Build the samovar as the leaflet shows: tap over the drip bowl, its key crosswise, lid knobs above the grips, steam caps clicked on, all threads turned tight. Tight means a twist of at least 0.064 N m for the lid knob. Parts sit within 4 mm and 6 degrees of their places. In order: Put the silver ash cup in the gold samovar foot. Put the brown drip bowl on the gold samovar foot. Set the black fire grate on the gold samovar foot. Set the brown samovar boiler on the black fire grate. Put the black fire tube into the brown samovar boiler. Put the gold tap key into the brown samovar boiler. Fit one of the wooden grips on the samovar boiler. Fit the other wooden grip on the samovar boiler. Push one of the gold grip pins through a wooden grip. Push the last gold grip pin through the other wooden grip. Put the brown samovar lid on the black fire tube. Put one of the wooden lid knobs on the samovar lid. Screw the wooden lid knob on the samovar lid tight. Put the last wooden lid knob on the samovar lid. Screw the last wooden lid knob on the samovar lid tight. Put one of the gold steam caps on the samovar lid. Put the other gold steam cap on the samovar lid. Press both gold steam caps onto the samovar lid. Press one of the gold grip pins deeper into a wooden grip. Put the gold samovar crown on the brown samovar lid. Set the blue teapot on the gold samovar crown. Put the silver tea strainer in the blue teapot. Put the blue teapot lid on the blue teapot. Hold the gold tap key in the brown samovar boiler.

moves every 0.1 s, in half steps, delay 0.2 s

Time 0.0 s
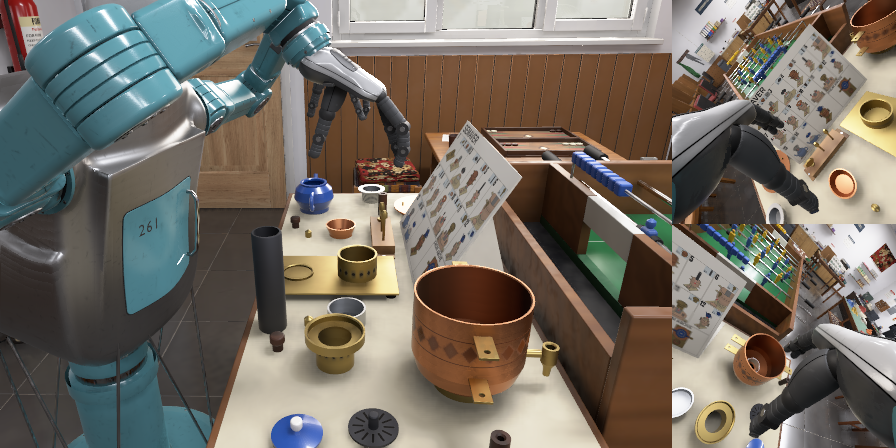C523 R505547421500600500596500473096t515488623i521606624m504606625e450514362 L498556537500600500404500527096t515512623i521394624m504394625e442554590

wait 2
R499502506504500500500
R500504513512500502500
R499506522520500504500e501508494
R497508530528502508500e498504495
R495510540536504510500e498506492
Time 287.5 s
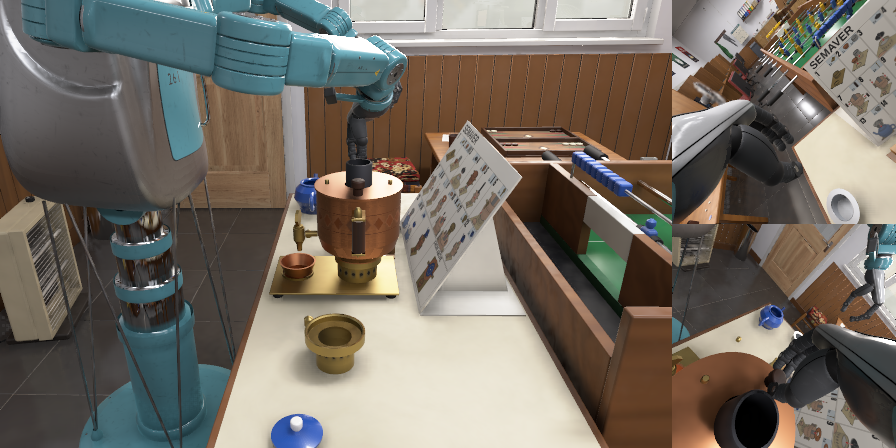C523 R509573499500600499503501600017t515531624i523563625m506563625e470513419 L528560587509600499401509506028t516475624i524432625m506432626e444494634

R498500499500576500500
R498502499502576501500e496496491
R499502502500580500500
R500500500500588500500
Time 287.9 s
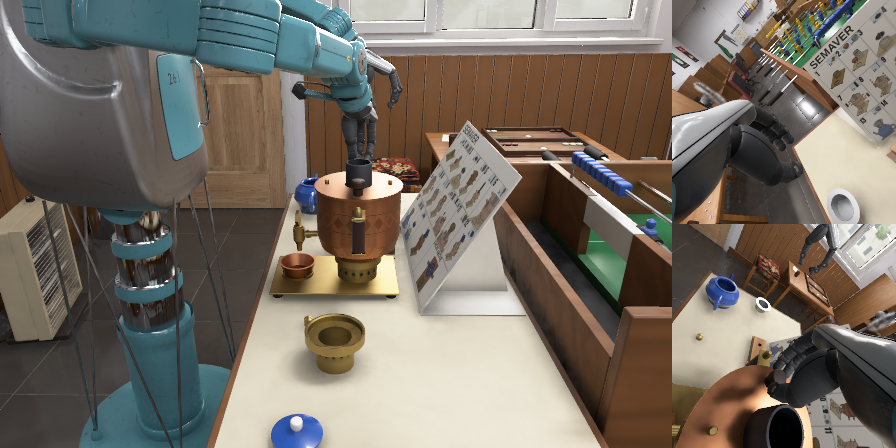C523 R509573499499600500562501578017t515531624i523563625m506563625e469508414 L528560587509600499401509506028t516475624i524432625m506432626e444494634

R502500501500596500500
R502500501500604500500
R502500501498610499500e524526578
R502500501498614499500
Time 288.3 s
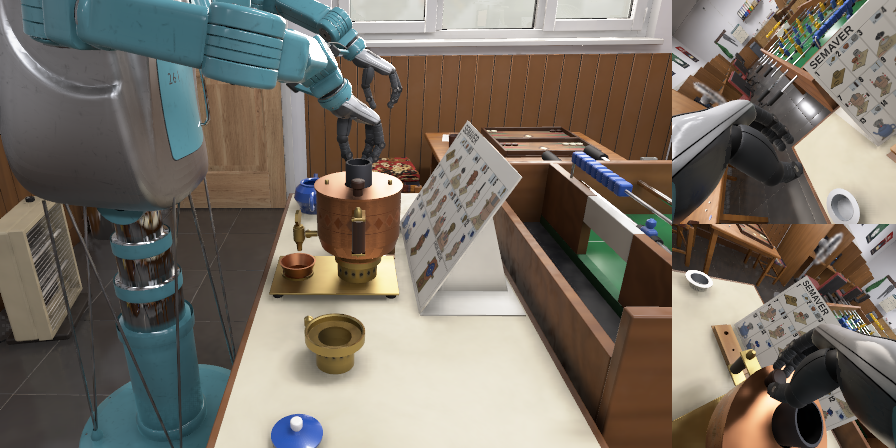C523 R509573499499600501596501529017t515531624i523563625m506563625e471514420 L528560587508600499401509506028t516475624i524432625m506432626e444494634

R500500500498614499500
R498500499497612501500e514512605
R498500499496592503500e512486588
R498500499496550500500
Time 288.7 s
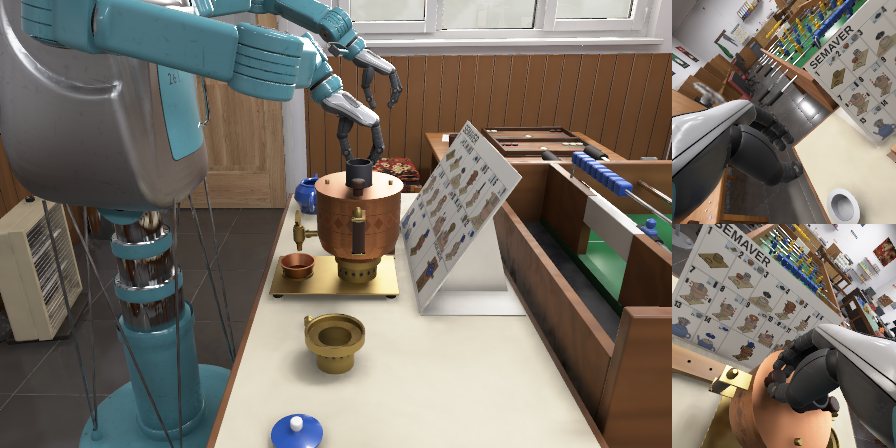C523 R509573500500600502587501450017t515531624i523563625m506563625e475519440 L528560587509600499401509506028t516475624i524432625m506432626e444494634

Rt502508498i500495499m500496499
R498500499
hold
Rt501504499i499498499m500498499
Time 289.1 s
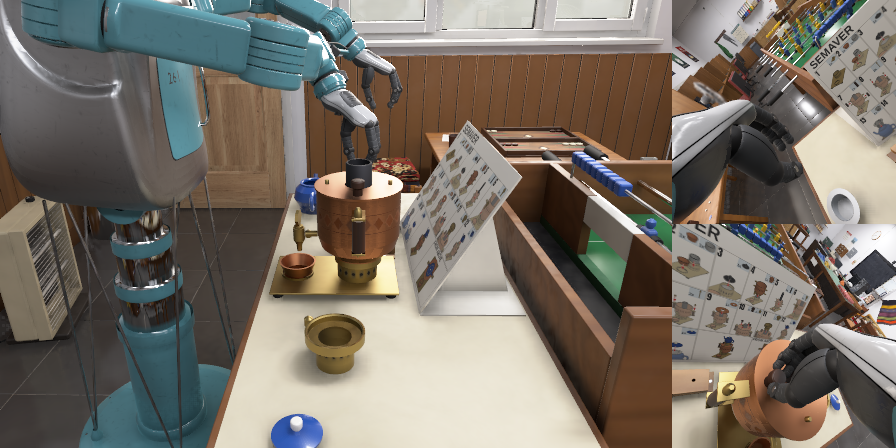C523 R509573499500600500574500432017t515531624i524562625m506562625e476517446 L528560587509600499401509506028t516475624i524432625m506432626e444494634

Rt500501500i499500500m500500499e503488499
R500500500500480500500t500499500i500501500m500501500e506470485
R500500500502444501500t500498500i500502500m500502500
R500500500502414501500t500498500i500502500m500502500
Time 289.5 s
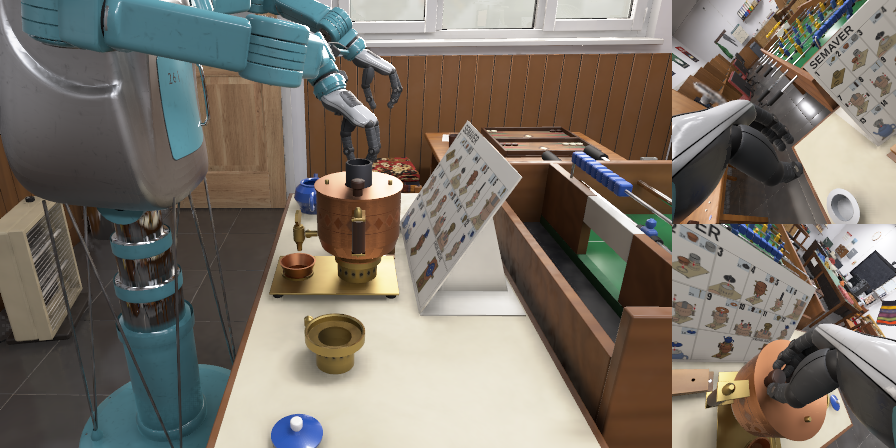C523 R509573500500600500577500436019t515530624i524563625m506563625e476514445 L528560587509600499401509506028t516475624i524432625m506432626e444494634

R500500500500402500500t500497500i500503500m500503500
R500500500500398500500i500503500m500503500
R500500500502398501500t500498500i500503500m500503500e479478416
R499500497502398501500
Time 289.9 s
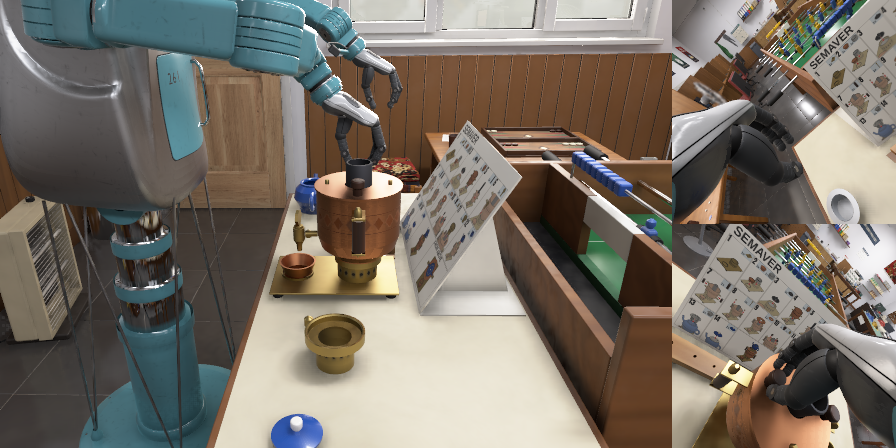C523 R509573500499600499600501508026t515526624i524567625m506567625e474510429 L528560587509600499401509506028t516475624i524432625m506432626e444494634

R499498497502400501500t500499500
R501498498502418501500e487472464
R504498500503456499500
hold
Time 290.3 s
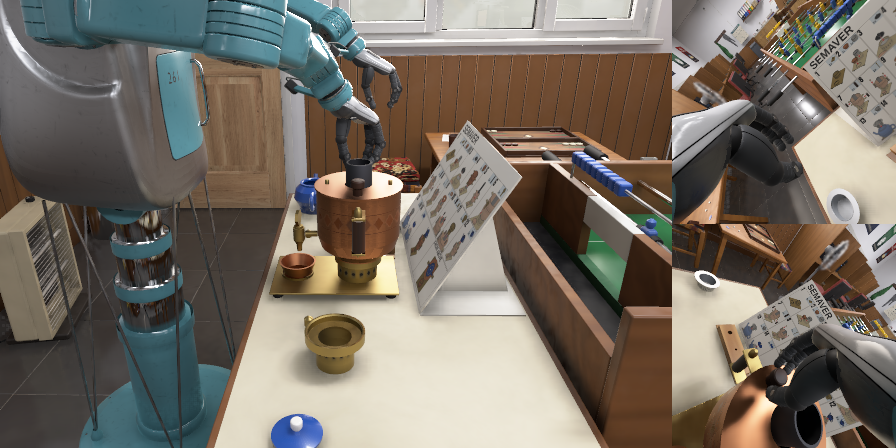C523 R508573499499600499578501563028t515526624i524568625m506568625e470505417 L528560587509600499401509506028t516475624i524432625m506432626e444494634

hold
hold
R499498502t500504501i500495500m500496501
R499498502500502500500
Rt500504500i500495500m500496500
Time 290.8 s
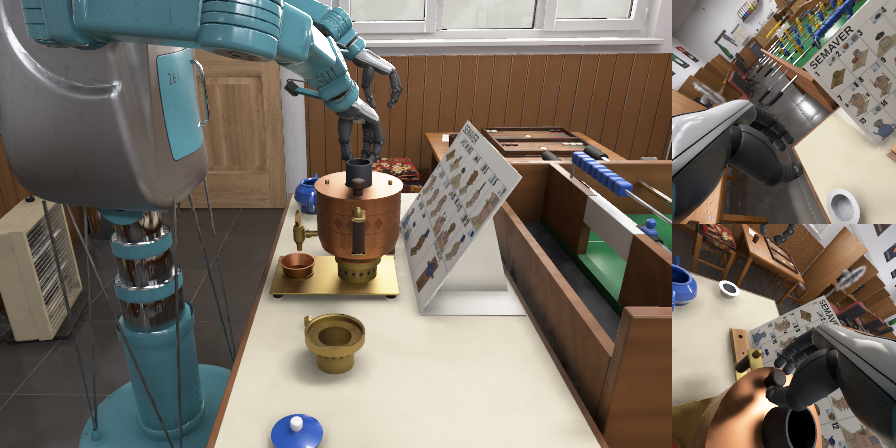C523 R509573499500600500574500567028t515526624i524568625m506568625e470504416 L528560587509600499401509506028t516475624i524432625m506432626e444494634

R499500502500504500500t500506500i500495500m500494500
Rt501505499i500498500m500497499
R500500500500506500500t501510497i499496498m500496498
R498502499499530502500t502515495i499495498m500494497
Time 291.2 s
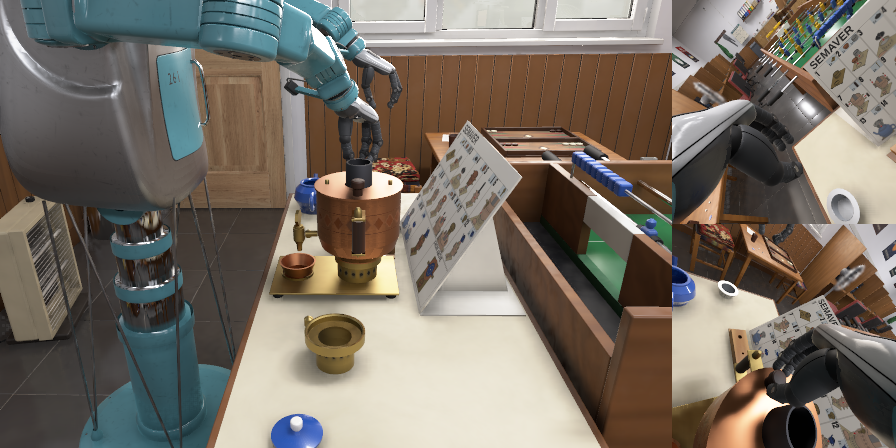C523 R509572500500600500576500566018t515530625i524562626m506563626e470504416 L528560587509600499401509506028t516475624i524432625m506432626e444494634

R500500500500556500500
R500500500500572500500i499494498m500492497
R500500500500578500500m500491497e517516550
R500500500498580499500t504513496
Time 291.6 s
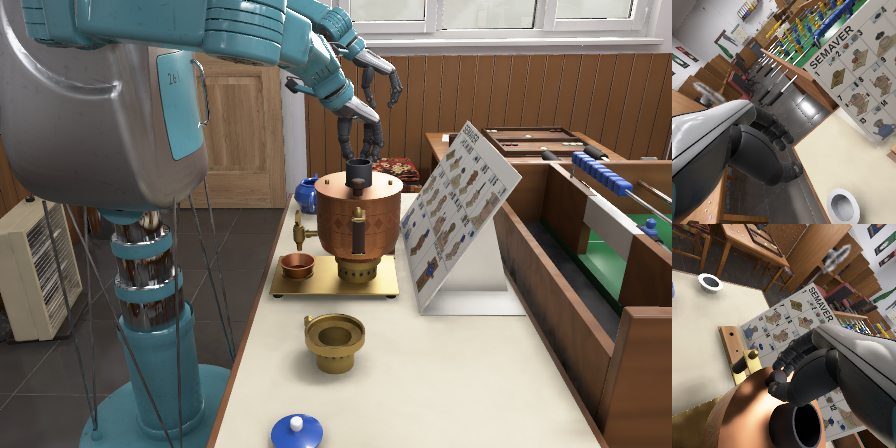C523 R509573500499600500593501536016t513532624i524561625m506564625e472508420 L528560587509600499401509506028t516475624i524432625m506432626e444494634

R500500500498580499500
R498500499499580502500e514516567
R499500497499574502500
R498500499498546499500t507512497m499490496
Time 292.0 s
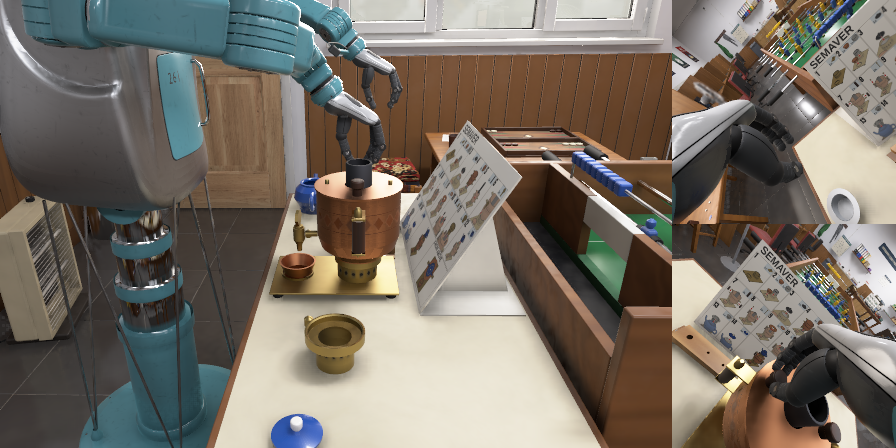C523 R509572500499600501598501479015t512533624i524561625m507565626e475511433 L528560587508600499401509506028t516475624i524432625m506432626e444494634

R499502497498518499500
hold
hold
R498502499t505510497i499496499m499493497
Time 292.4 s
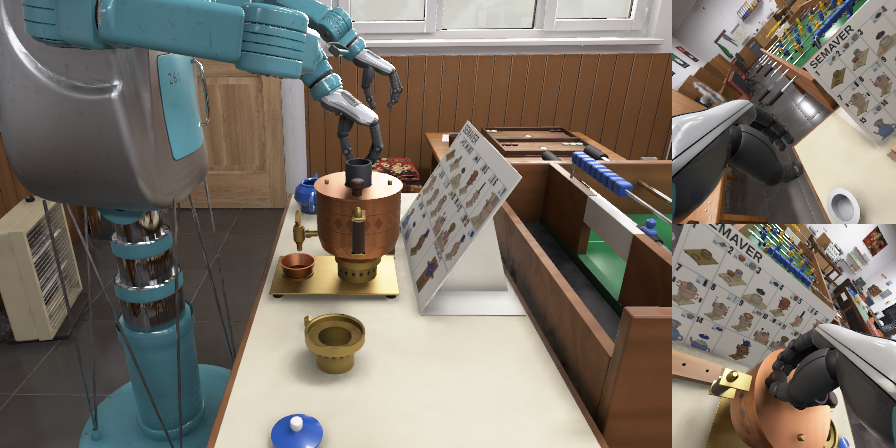C523 R509572500500600501591500459015t513532624i524561625m507564626e476513438 L528560587509600499401509506028t516475624i524432625m506432626e444494634

Rt501503499i500499499m500498499
Rt500499500i500501500m500501500
Rm500502500
Rt500498500i500501500m500502500
Rt500497500i500502500m500502500
Rt500496500i500504500m500504500
Rm500503500
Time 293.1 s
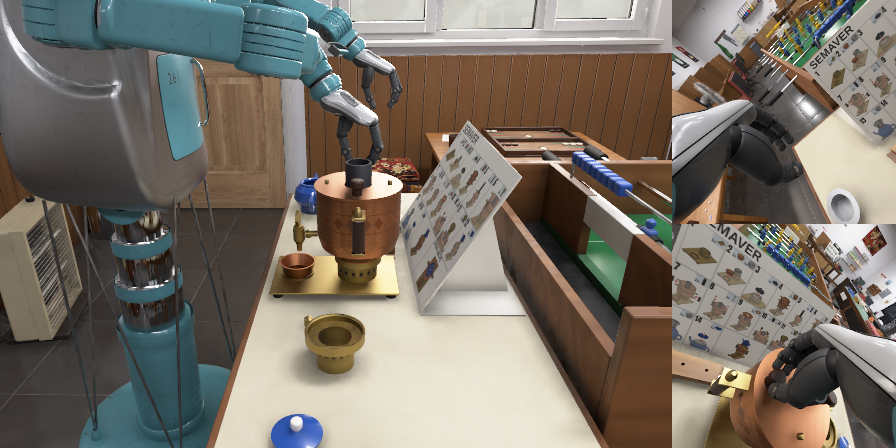C523 R509572500500600500591500460020t513530624i525563625m507566626e476513438 L528560587509600499401509506028t516475624i524432625m506432626e444494634

hold
Rt501499500i499501500m500499500
Rt501499500
Rt501499500
R500494500i500501501
R500476500
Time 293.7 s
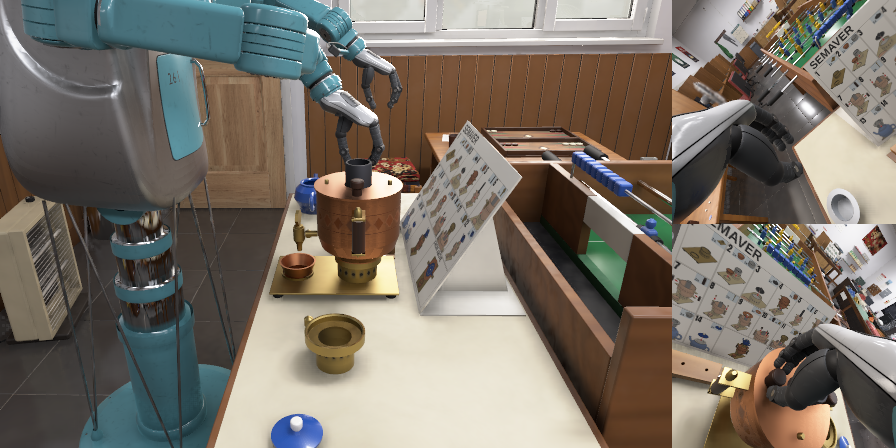C523 R509573500500600500591500460027t514526624i524567625m507568626e476513438 L528560587509600499401509506028t516475624i524432625m506432626e444494634

R499456497500498500500t501499500
R492444480498492499500
R481444458498486499500e493462444
R469460431500482500500e481468415
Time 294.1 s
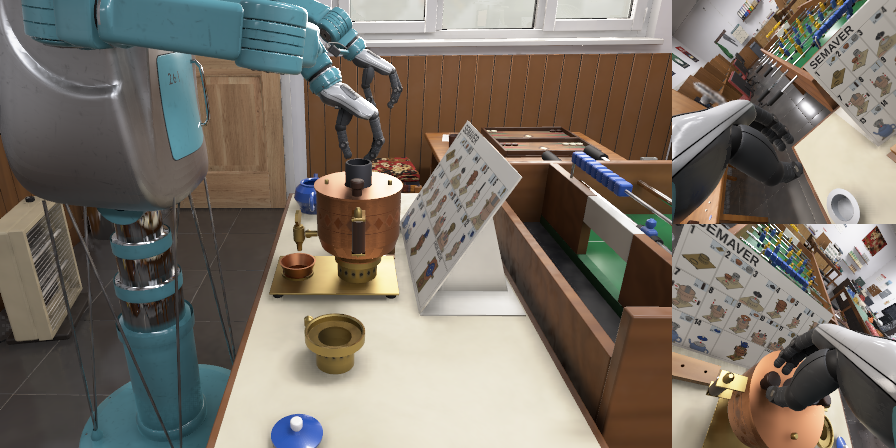C523 R508566499500600500592500461028t515525624i524568626m507568626e476509435 L528560587509600499401509506028t516475624i524432625m506432626e444494634

R462476414500480500500e469478400
R458476408498480499500e459480394
R459466410498482499500e450474399
R458464412500482500500
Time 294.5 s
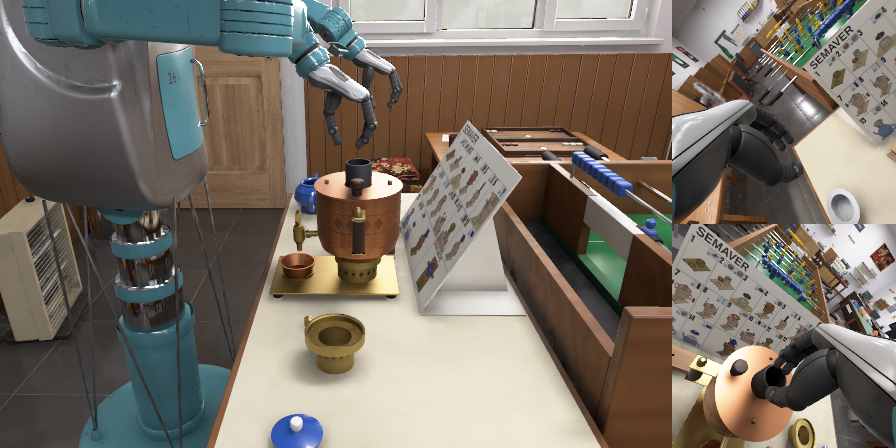C523 R500557482501600500597499475028t515525624i524568626m507568626e470503415 L528560587509600499401509506028t516475624i524432625m506432626e444494634

R459476410500480500500
R462512414498480499500
R467546426499482497500
R473574440500482500500
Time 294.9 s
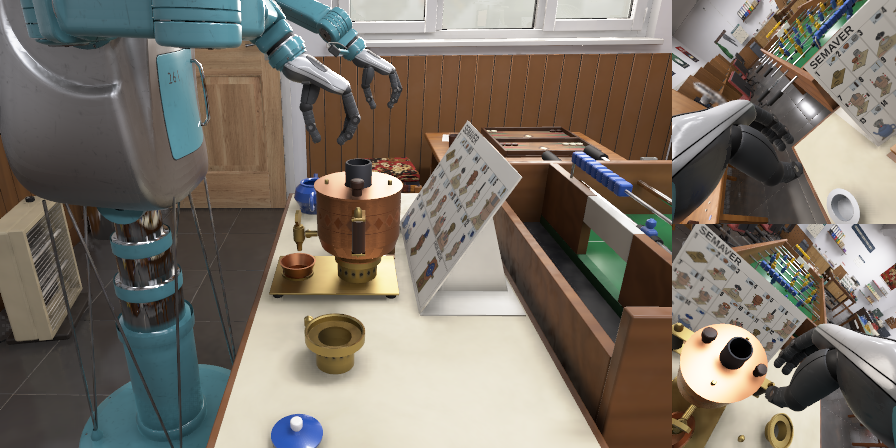C523 R492554463503600500599497489028t515525624i524568626m507568626e454501394 L527560587509600499401509506028t516475624i524432625m506432626e444494634

R478588452500480500500e429534451
R480596460501480498500e439532465
R482598466501482498500
R486600470501482498500
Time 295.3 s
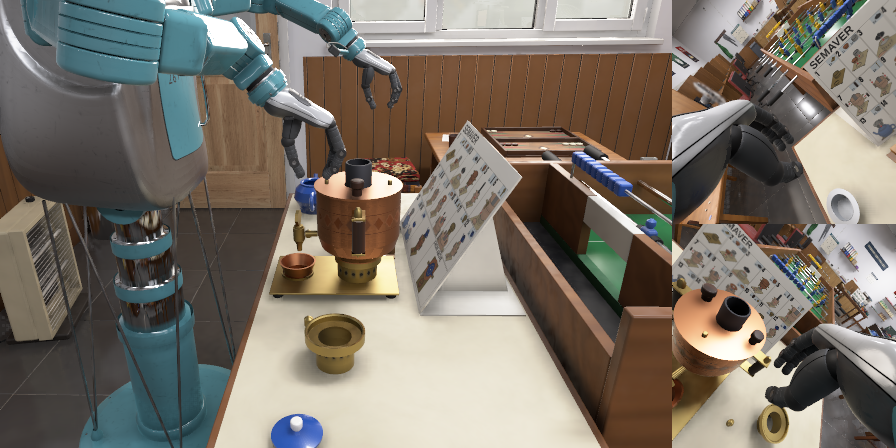C523 R487571453504600500600496503028t515525624i524568626m507568626e439508383 L528560587509600499401509506028t516475624i524432625m506432626e444494634

R487602473499480497500
R488602476499480497500
R489602478501482498500e488528501
R492598485501482498500
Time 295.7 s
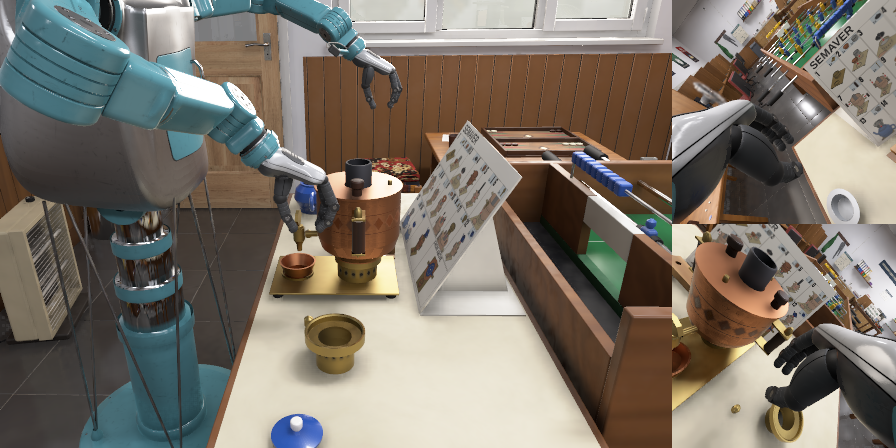C523 R484590447505600500599495516028t515525624i524568626m507568626e431516380 L528560587509600499401509506028t516475624i524432625m506432626e444494634

R494592490501484498500
R496578495501488498500
R499560497501492498500
R500534500
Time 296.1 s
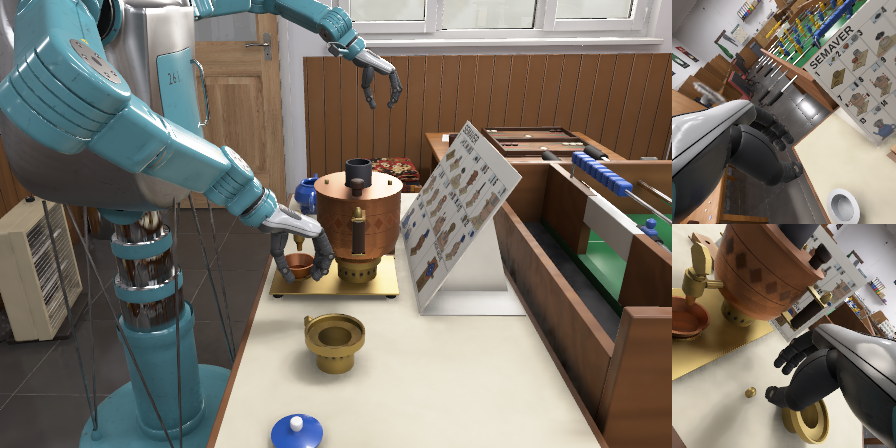C523 R483610444506600501596494528028t515525624i524568626m507568626e432523382 L528560587509600499401509506028t516475624i524432625m506432626e444494634

hold
hold
hold
R508508498
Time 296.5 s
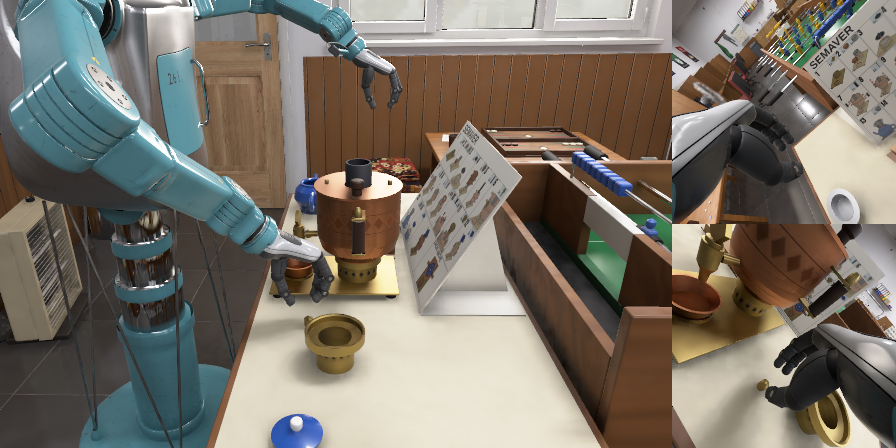C523 R482616444506600502595493530028t515525624i524568626m507568626e432525383 L528560587509600499401509506028t516475624i524432625m506432626e444494634

R516516495
R513524498
R505526498
R500530500e508514511
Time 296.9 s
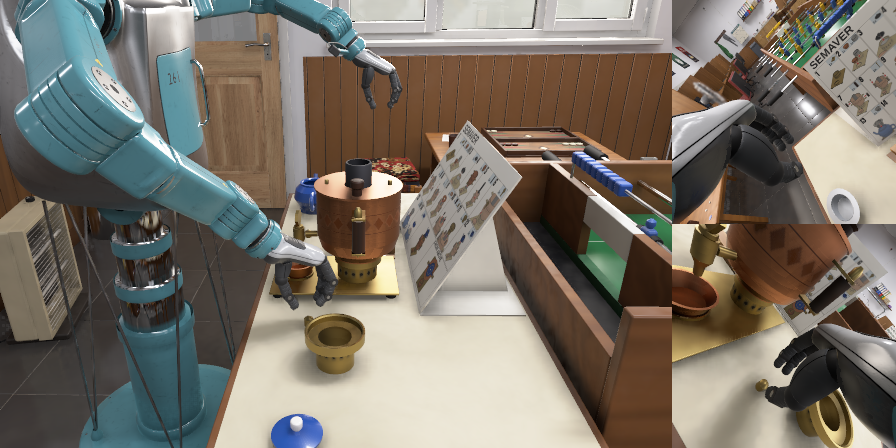C523 R485620444506600502595493530028t515525624i524568626m507568626e433527384 L528560587509600499401509506028t516475624i524432625m506432626e444494634

R500530500e508514511
R500526500e504514509
R500518500
R500510500
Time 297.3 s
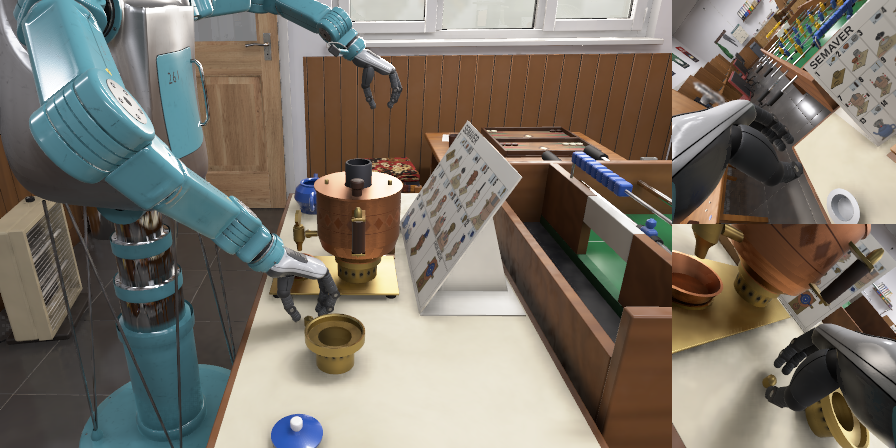C523 R485625444506600502595493530028t515525624i524568626m507568626e435530387 L528560587509600499401509506028t516475624i524432625m506432626e444494634

R500504500
R500502500
hold
hold
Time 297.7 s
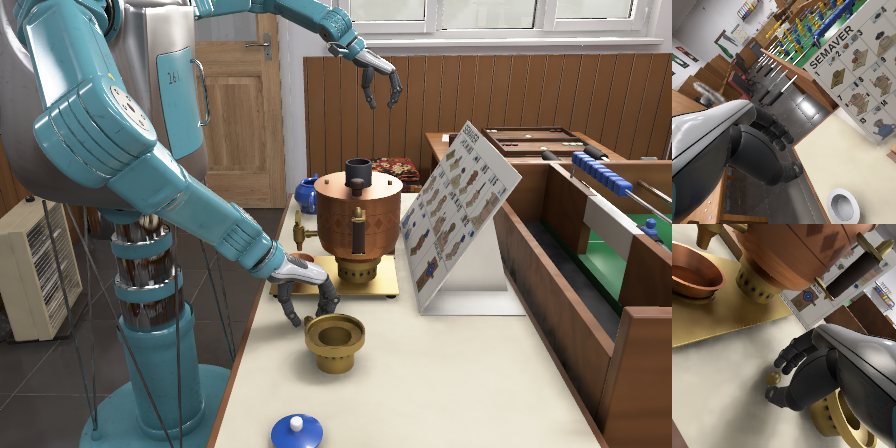C523 R485627444506600502595493530028t515525624i524568626m507568626e435531387 L528560587509600499401509506028t516475624i524432625m506432626e444494634

Rt500502501i500496500m500496500
Rt500507501i500493500m500494500
Rt500510500
Rt500506500i500493500m500494500
Rt500502499i500497499m500498499
Rt501507498i499495498m499496498
